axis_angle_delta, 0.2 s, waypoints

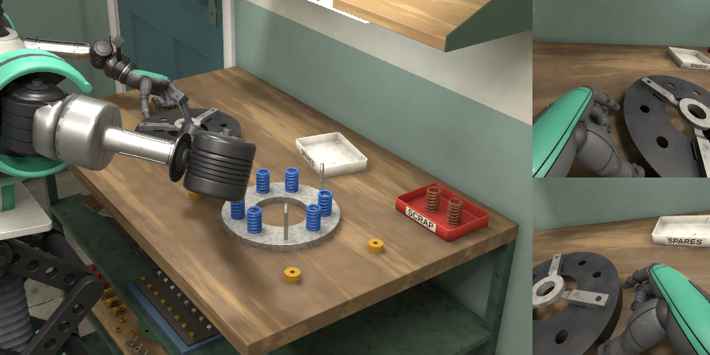R 469 3 24, 8 73 -68, 99 -11 -1, 60, tips 15 -4 124, 15 98 126, 6 44 75, -10 40 66, -21 39 60. L 496 255 23, -7 -74 -67, -100 10 0, 60, tips 15 4 124, 15 -98 126, 6 -44 75, -10 -40 67, -22 -39 60. Base. Camera -248 -1308 796, 48 73 -48, 83 -55 0

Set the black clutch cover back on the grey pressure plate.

right position: 0.1 1.0 -0.7; rotation: 0.27 0.03 -0.96 1.7; gripper: 6.0; thumb: 0.0 0.1 0.0; index: 0.0 0.0 0.0; middle: 0.0 0.0 0.0; ring: 0.0 0.0 0.0; little: 0.0 0.0 0.0
left position: -0.1 -1.0 -0.8; rotation: 0.21 -0.29 -0.94 2.1; gripper: 6.0; thumb: 0.0 0.0 0.0; index: 0.0 0.0 0.0; middle: 0.1 0.0 0.0; ring: 0.0 0.0 -0.1; little: 0.1 0.0 -0.1
base: 0.0 0.0 0.0
